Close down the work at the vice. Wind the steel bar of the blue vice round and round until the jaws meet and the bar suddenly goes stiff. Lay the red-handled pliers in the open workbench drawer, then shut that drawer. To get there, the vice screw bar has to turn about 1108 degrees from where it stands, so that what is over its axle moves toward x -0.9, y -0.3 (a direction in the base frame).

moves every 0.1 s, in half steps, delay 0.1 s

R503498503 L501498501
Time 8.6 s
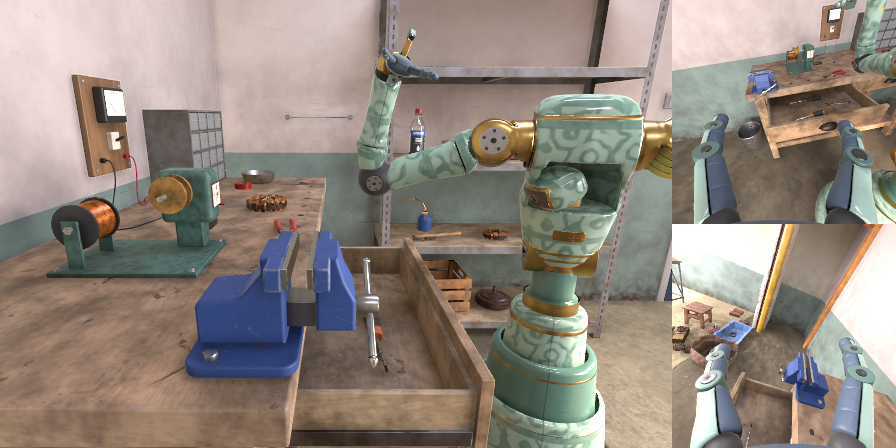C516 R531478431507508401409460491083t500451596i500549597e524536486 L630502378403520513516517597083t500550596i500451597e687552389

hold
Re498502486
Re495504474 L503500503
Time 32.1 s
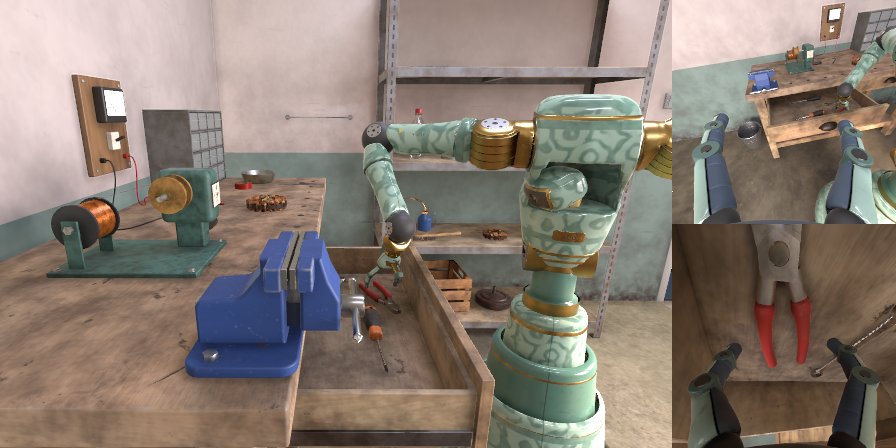C516 R528599474481594529406492466068t500460597i500540597e528513504 L630502378403521513516517597083t500550596i500451597e687552389

R505412493504520483500
R511412485505524479500
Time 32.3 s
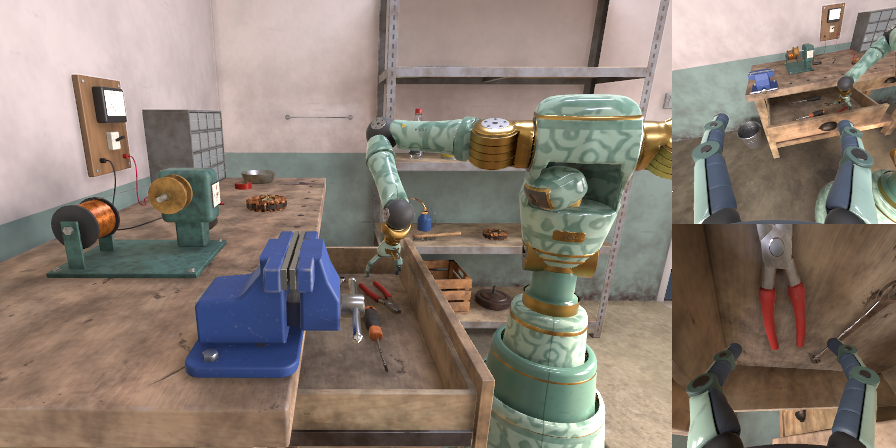C516 R528590473487594531404496471068t500460596i500540597e531510509 L630502378403521513516517597083t500550596i500451597e687552389

R520420474509526478500t500495500i500506500
R536436453515524481500t500490500i500510500
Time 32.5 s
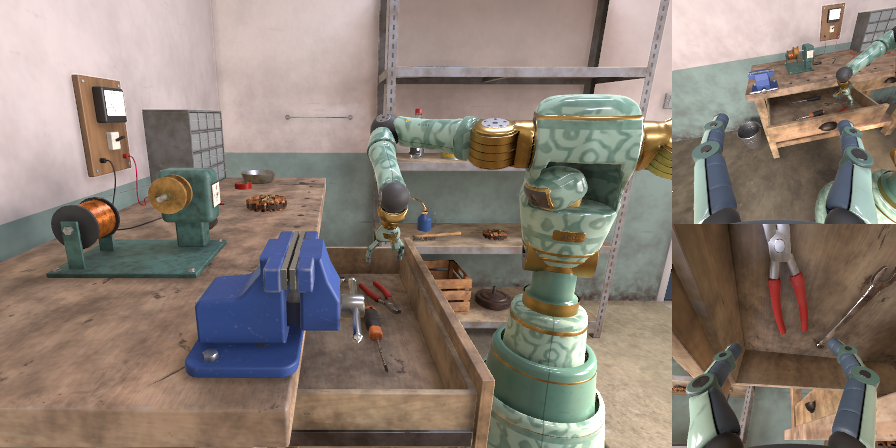C516 R529581471497594533402504479068t500460596i500540597e533508512 L630502378403521513516517597083t500550596i500451597e687552389

R551452434519524485500
R561472422521522500500
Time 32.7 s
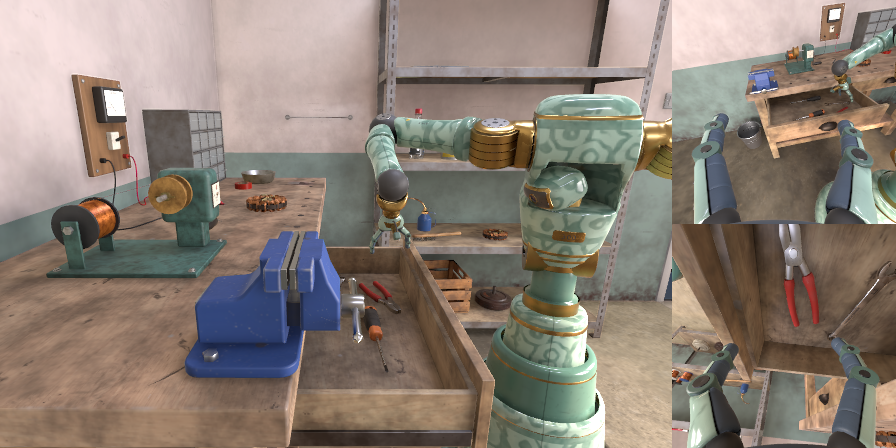C516 R533573467508592538401513489079t500455597i500545597e531510509 L630502378403521513516517597083t500550596i500451597e687552389

R566488418521516511500
R570494417515512522500
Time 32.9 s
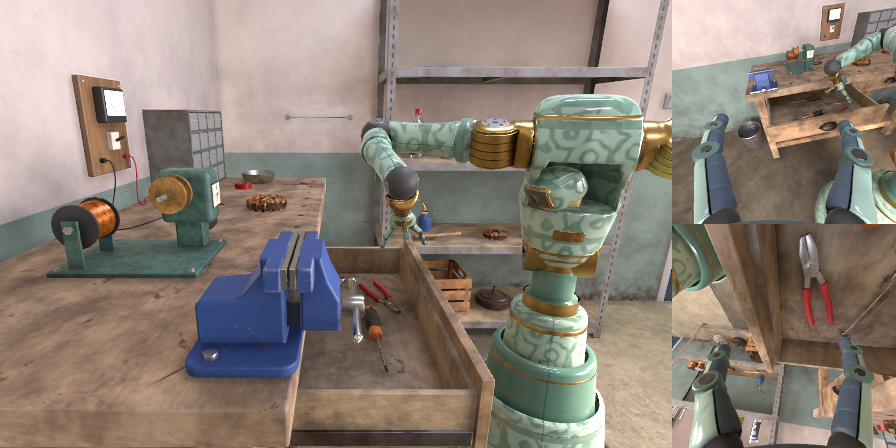C516 R539570458512589544401514499083t500450596i500550597e525513498 L630502378403521513516517597083t500550596i500451597e687552389

R570496417506510530500
R567496422496508534500e493524365
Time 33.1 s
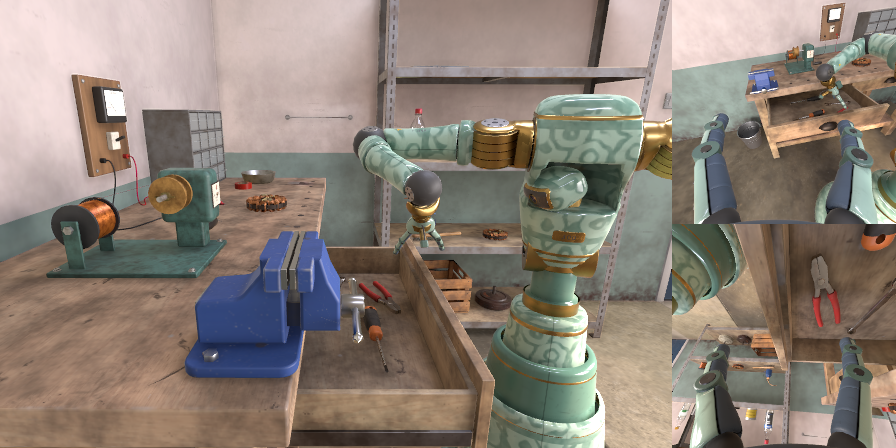C516 R547569449508587550400507503083t500450596i500550597e520517484 L630502378403521513516517597083t500550596i500451597e687552389

R563496426487506533500
R560496432478504529500
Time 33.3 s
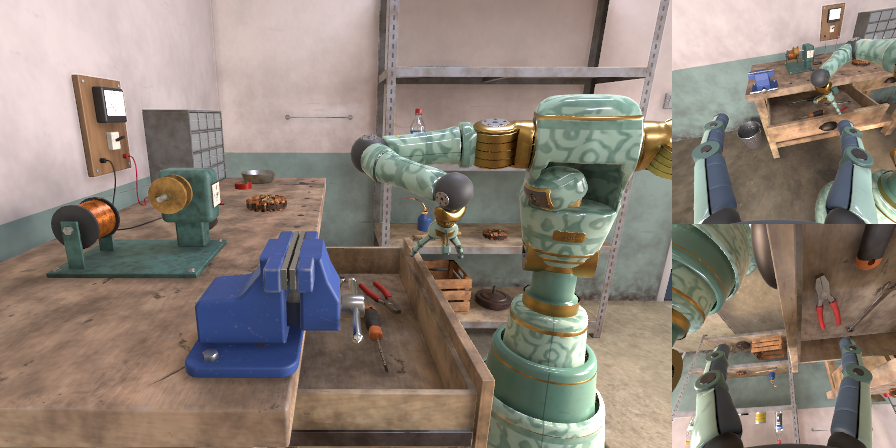C516 R554569439498587549400494506083t500450596i500550597e519520470 L630502378403521513516517597083t500550596i500451597e687552389

R556498437471504524500
R554498440469506520500
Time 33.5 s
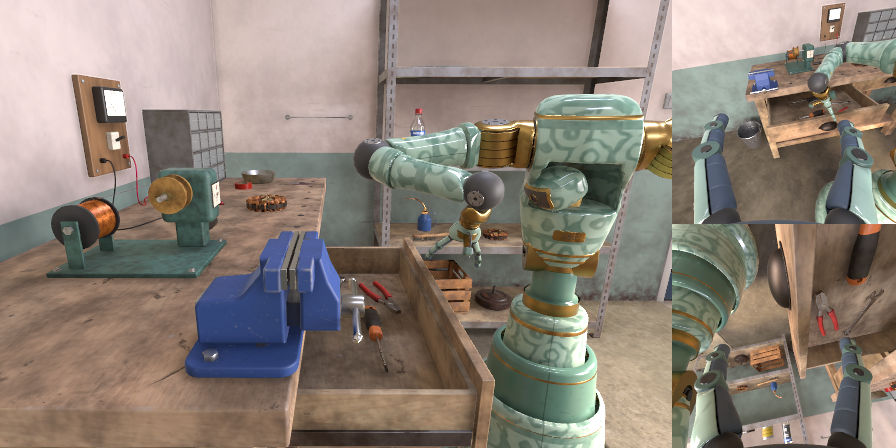C516 R560569431488590542402483508083t500450596i500550597e520522457 L631502378403521513516517597083t500550596i500451597e687552389

R551502443468506516500e527496423
R543520447467506511500e528496436
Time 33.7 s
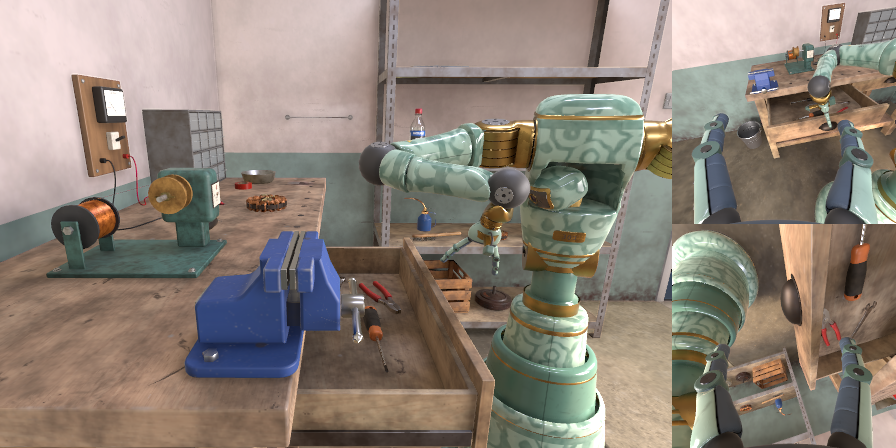C516 R566569424482593532404477513083t500450596i500550597e523523448 L631502378403521513516517597083t500550596i500451597e687552389

R535544455470508509500e526512452
R521566475479510506500
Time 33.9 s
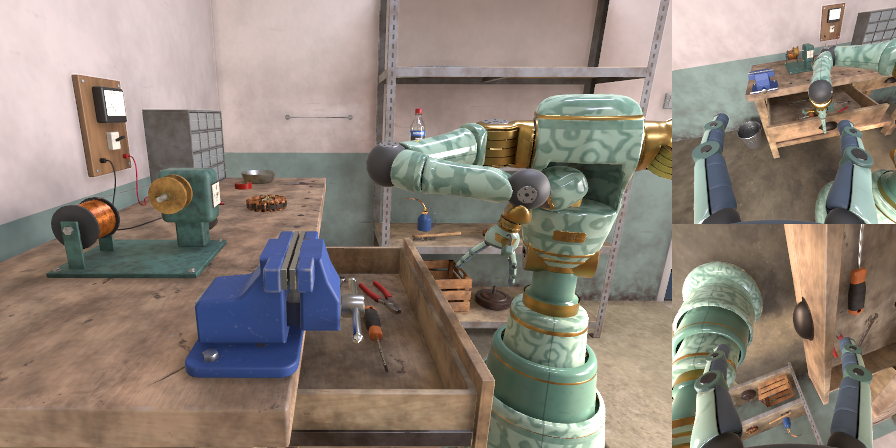C516 R570571418478595520405474518083t500450596i500550597e526522441 L631502378403521513516517597083t500550596i500451597e687552389

R506578492486512505500
R497580500490512504500
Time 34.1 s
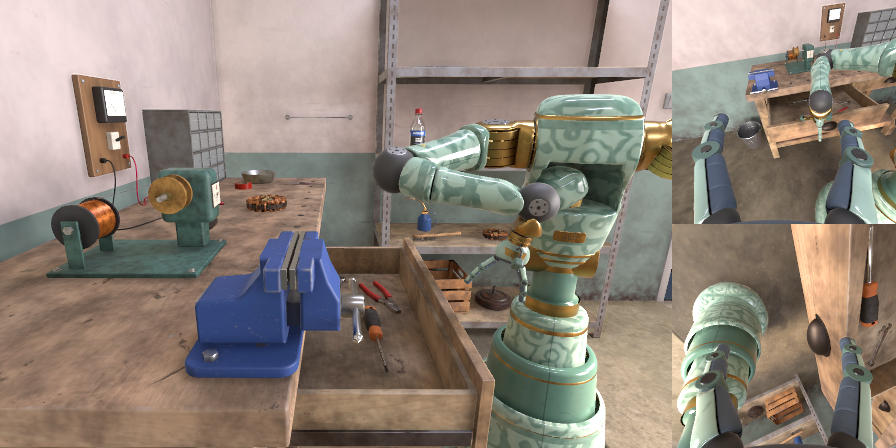C516 R573578414476596513407473524083t500450596i500550597e528526437 L631502378403520513516517597083t500550596i500451597e687552389

R494574503493510504500
R489556502
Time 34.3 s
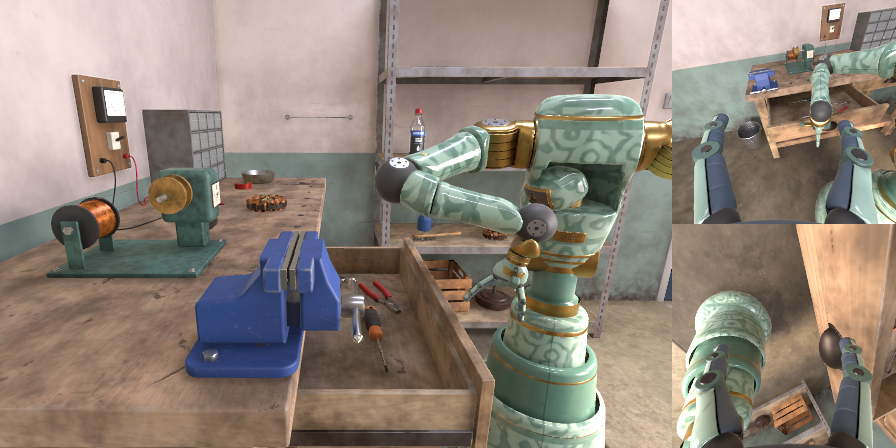C516 R573587414475596510408473529083t500450596i500550597e529530438 L631502378403521513516517597083t500550596i500451597e687552389

R483538502499502501500
R489518502
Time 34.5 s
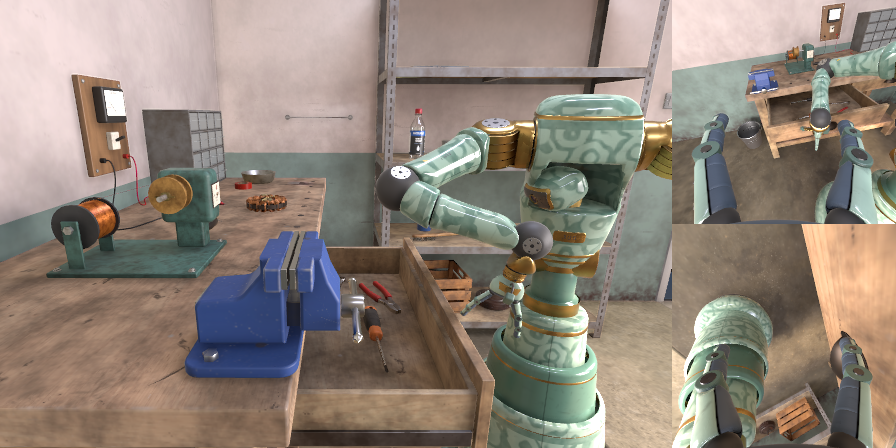C516 R572594414474596510409472532083t500450596i500550597e530534438 L631502378403521513516517597083t500550596i500451597e687552389

hold
hold
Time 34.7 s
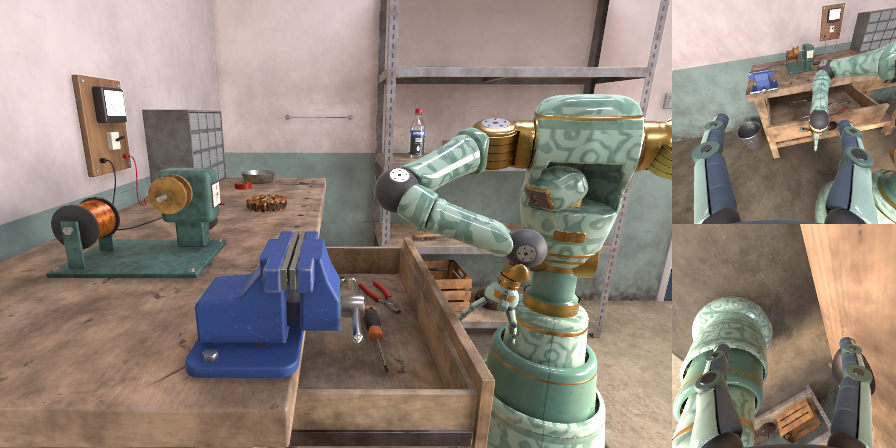C516 R570596414474596509410472532083t500450596i500550597e530535439 L631502378403521513516517597083t500550596i500451597e687552389

R484498501
R469498499
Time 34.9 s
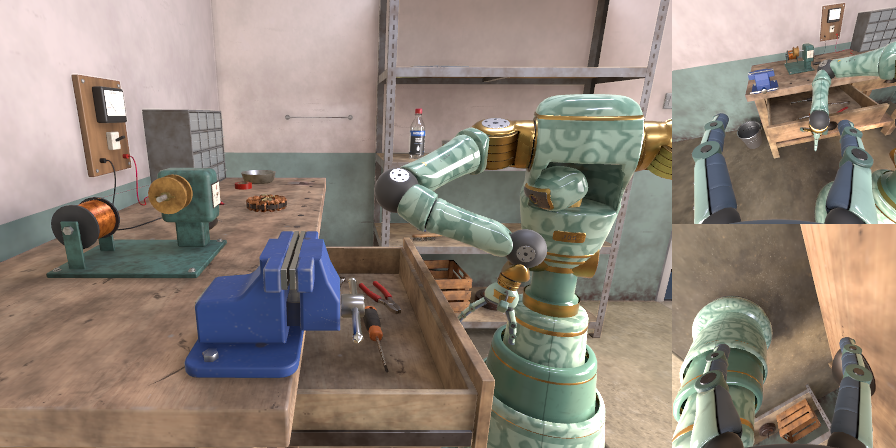C516 R570596414474596509410472532083t500450596i500550597e530535439 L631502378403521513516517597083t500550596i500451597e687552389

R462500500500500503500
R456502502501500507500
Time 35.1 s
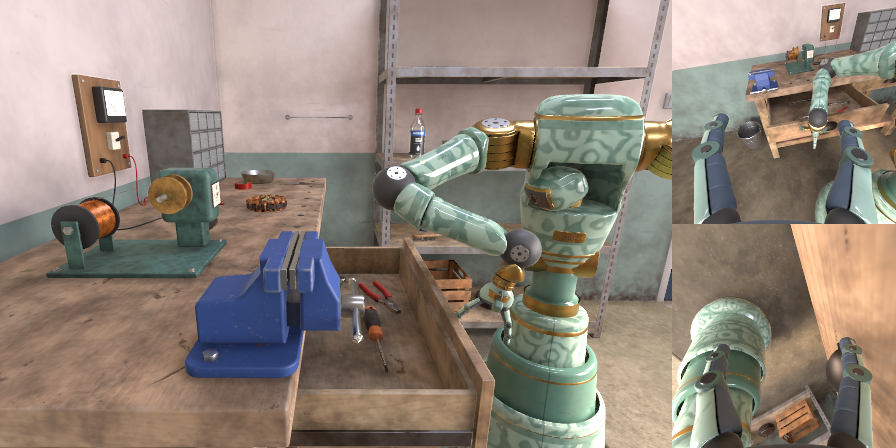C516 R567596414474596509409472532083t500450596i500550597e528533442 L631502378403520513516517597083t500550596i500451597e687552389

R442504502505500514500
R426508502508500520500i500506497
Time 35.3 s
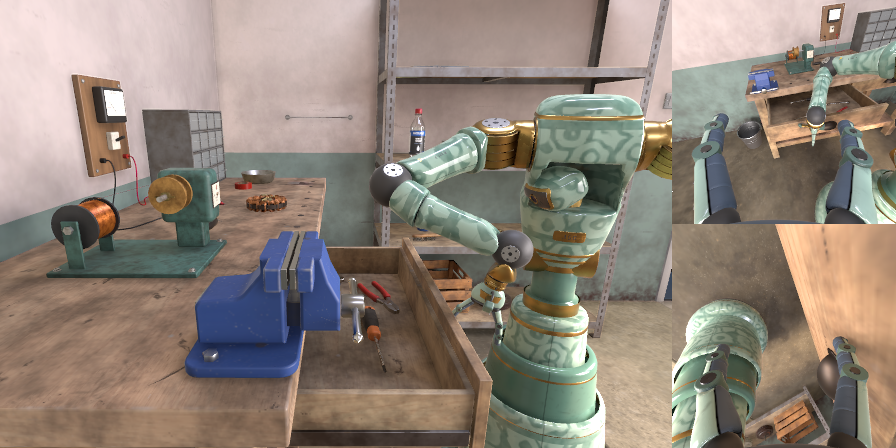C516 R562596414471595510410470532083t500450596i500544599e527532444 L631502378403520513516517597083t500550596i500451597e687552389

R415510502509500524500i500508496
R407510502509500527500i500509496
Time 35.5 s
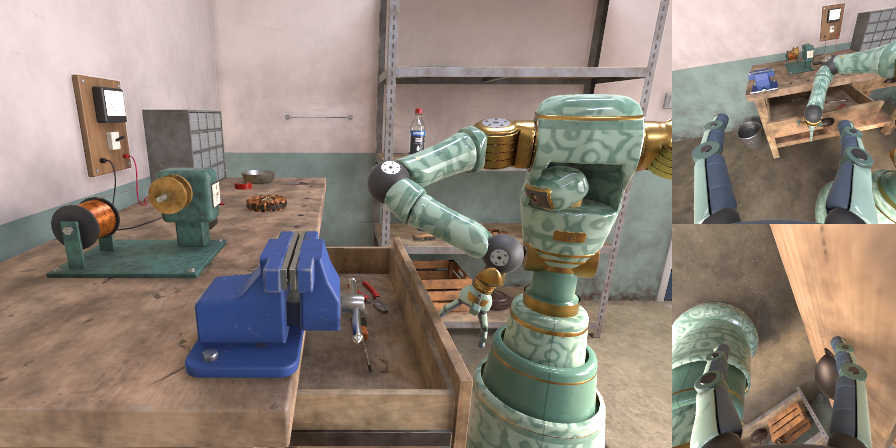C516 R555597414464593513413462531082t500450596i500543599e526532446 L631502378403520513516517597083t500550596i500451597e687552389

R404510502510500529500i500510496
R405510503510500529500i500511496
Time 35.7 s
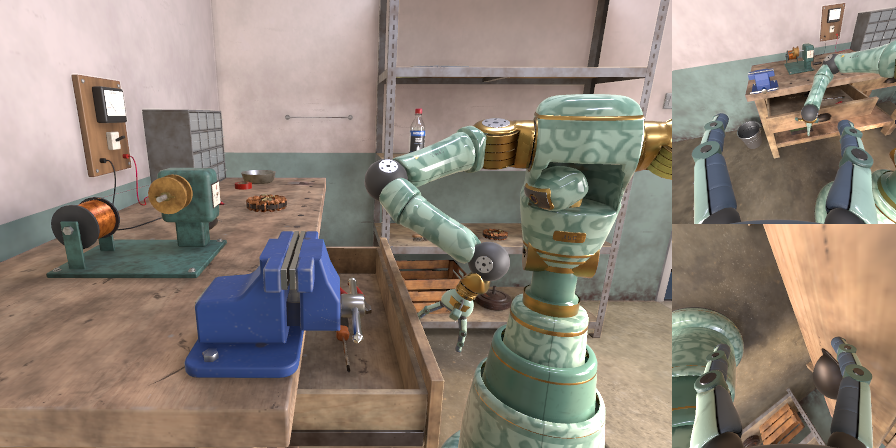C516 R544598414455588516417452530082t500450596i500544598e525531447 L631502378403520513516517597083t500550596i500451597e687552389

R405510503510500529500i500511495e500494497
R405510503510500529500i500510496
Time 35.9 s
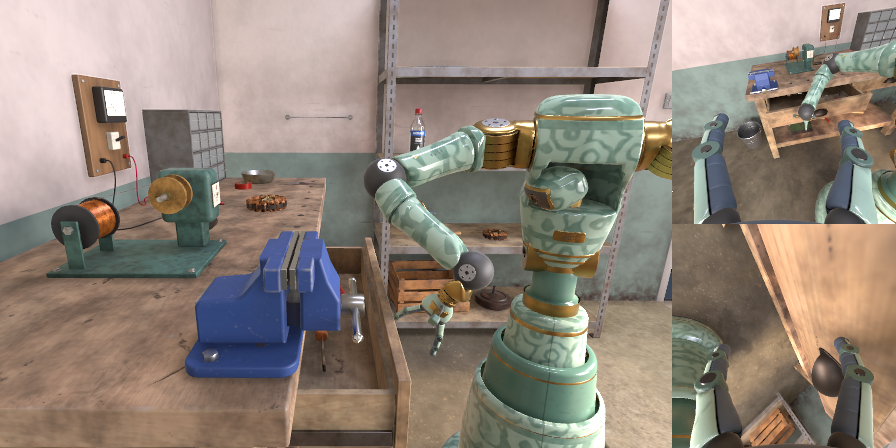C516 R533600414446582519423442527083t500450596i500547598e524531448 L631502378403520513516517597083t500550596i500451597e687552389

R407510502509500530500i500508496
R408512503510500529500
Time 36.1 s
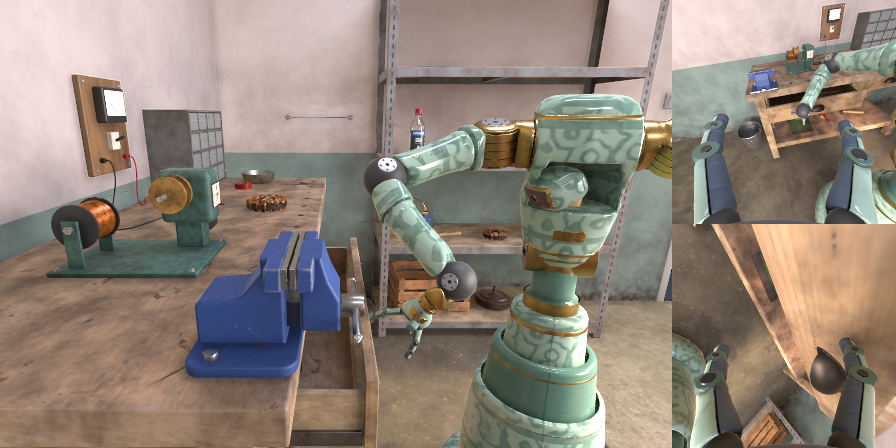C516 R523601414437574523430433525083t500450596i500550596e524530448 L631502378403521513516517597083t500550596i500451597e687552389

R414510503510498526500i500502499
R422508501508498523500i500500501
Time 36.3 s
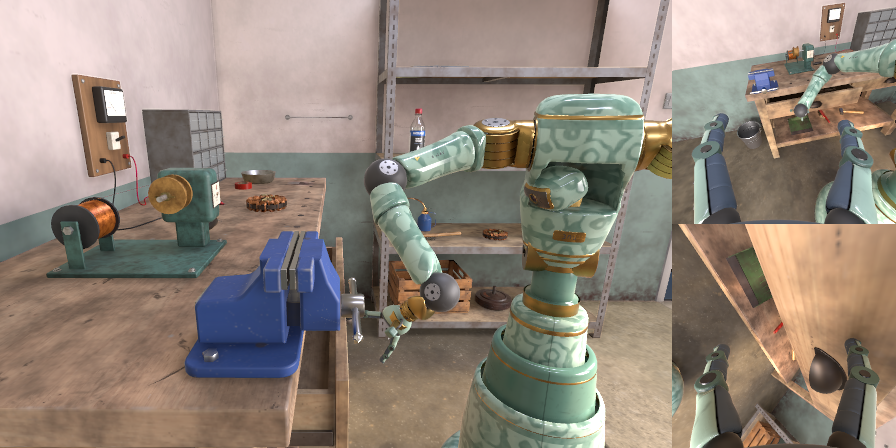C516 R512602415429566526438425522083t500450596i500553595e525531447 L631502378403521513516517597083t500550596i500451597e687552389

R436504501505500514500i500496502
R445500502501500507500i500495502
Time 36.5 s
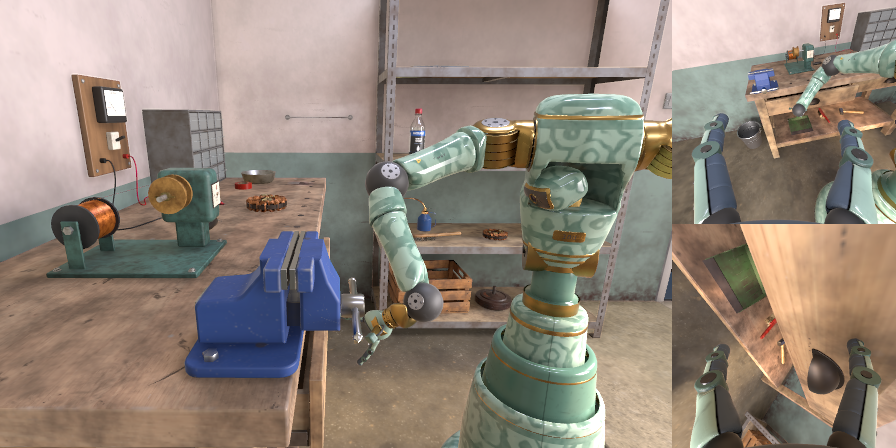C516 R503603415423558527445419519083t500450596i500554595e526532446 L631502378403521513516517597083t500550596i500451597e687552389

R449500501
R449500501i500497501
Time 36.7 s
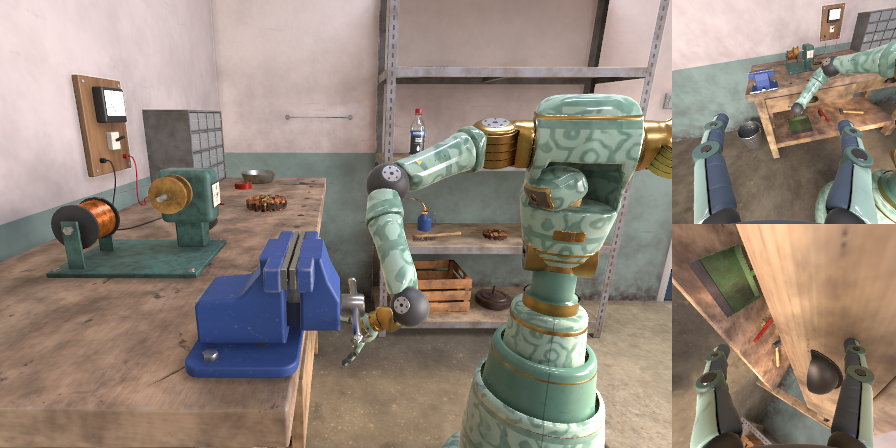C516 R497603415422556528447417518083t500450596i500552596e526533446 L631502378403521513516517597083t500550596i500451597e687552389

R457498501
R466498501i500498501
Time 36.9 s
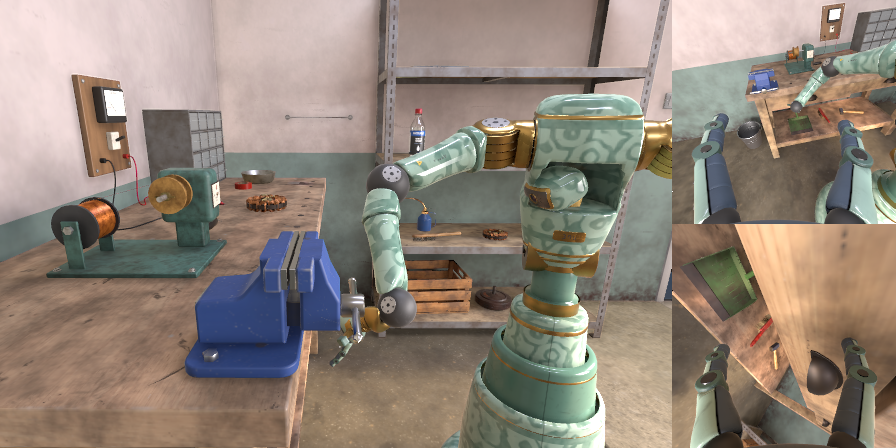C516 R491603415421555528448417518083t500450596i500551596e526533446 L631502378403521513516517597083t500550596i500451597e687552389

R472498502
R474498502
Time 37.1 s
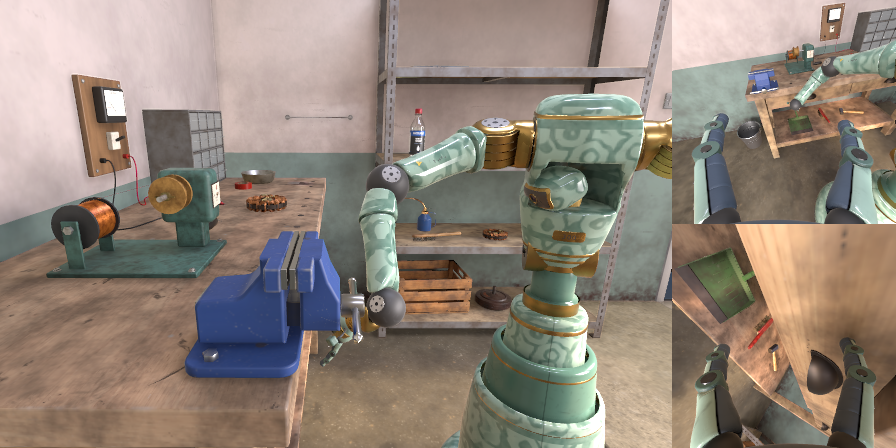C516 R487603415422556528448417518083t500450596i500549597e526533446 L630502378403521513516517597083t500550596i500451597e687552389

R479498500
R482498501
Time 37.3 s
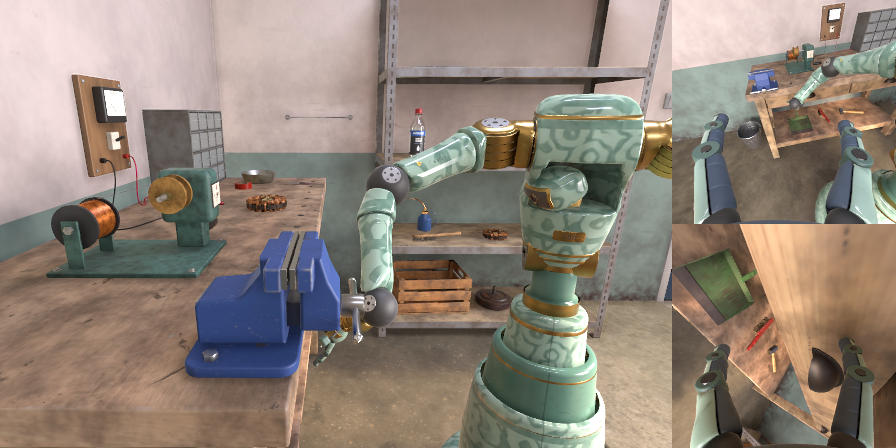C516 R484603415422556528448417518083t500450596i500549597e526534446 L630502378403521513516517597083t500550596i500451597e687552389

R487498501i500501500
hold
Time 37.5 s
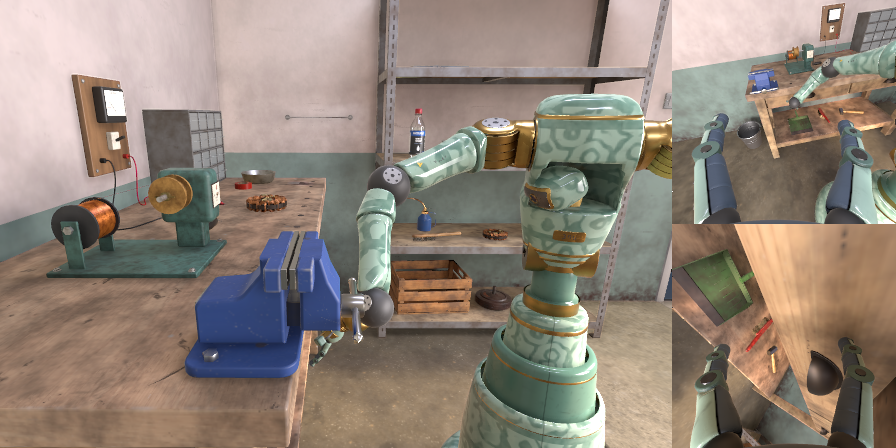C516 R483603415421555528448417519083t500450596i500548597e526534446 L631502378403520513516517597083t500550596i500451597e687552389

Ri500503499
hold
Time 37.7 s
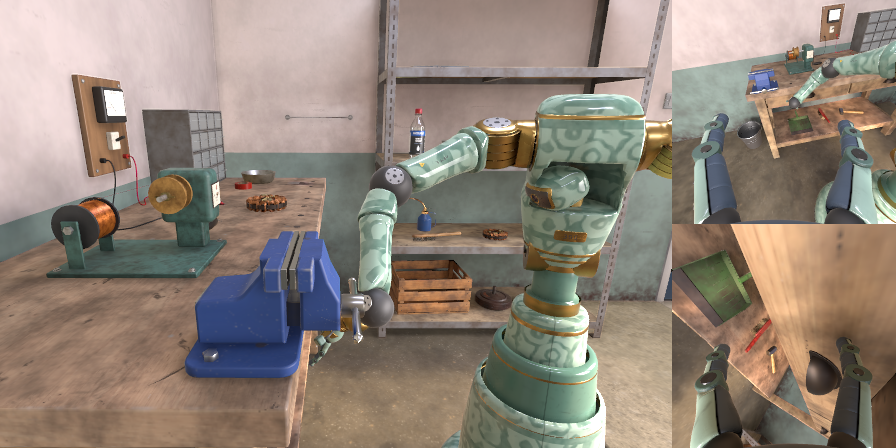C516 R483603415421555528449416519083t500450596i500547598e527534445 L631502378403520513516517597083t500550596i500451597e687552389

R491500502i500503498
R507500502
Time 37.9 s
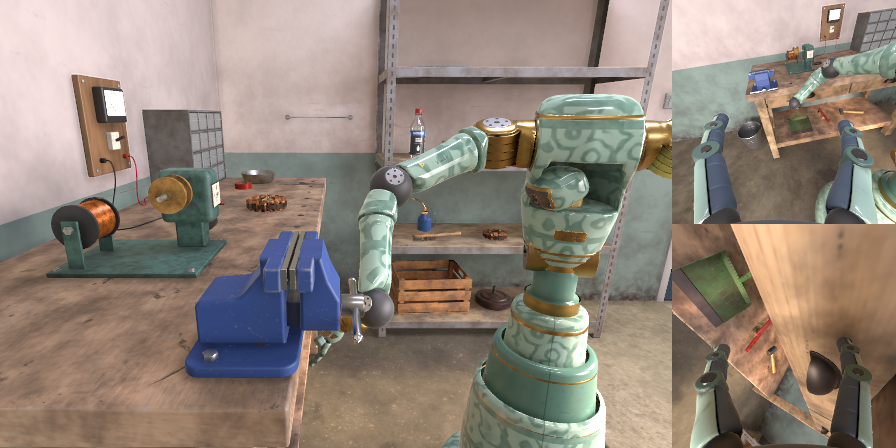C516 R483603415421554528449416519083t500450596i500547598e527535445 L631502378403520513516517597083t500550596i500451597e687552389

R527498503i500504498
R555494504i500502499
